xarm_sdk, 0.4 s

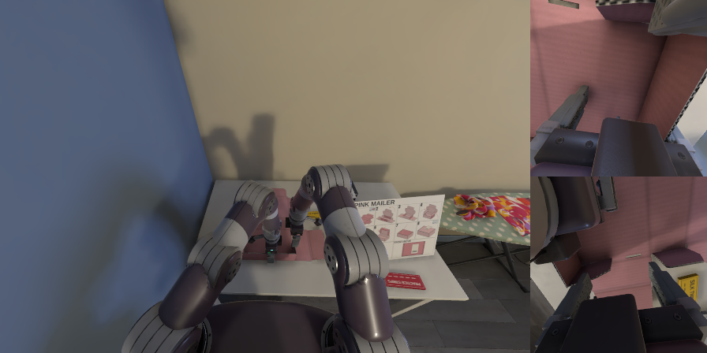R 463 -124 863, 0 0 -100, 100 -1 0, 93. L 418 -19 794, 2 0 -100, -100 1 -2, 94. Base. Camera 22 1 1647, 73 1 -69, 2 -100 0
right.set_servo_cartesian([462.8, -124.0, 862.9, 179.9, 0.0, 89.2])
right.set_gripper_position(841)
left.set_servo_cartesian([418.3, -18.8, 793.8, -178.9, -0.2, -90.7])
left.set_gripper_position(850)
base.move(0.0, 0.0, 0.0)

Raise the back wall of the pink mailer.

right.set_servo_cartesian([519.2, -122.8, 896.9, 179.5, -0.2, 89.2])
right.set_gripper_position(850)
left.set_servo_cartesian([419.7, -19.0, 787.8, -179.5, -0.3, -90.7])
base.move(0.1, 0.0, 0.0)
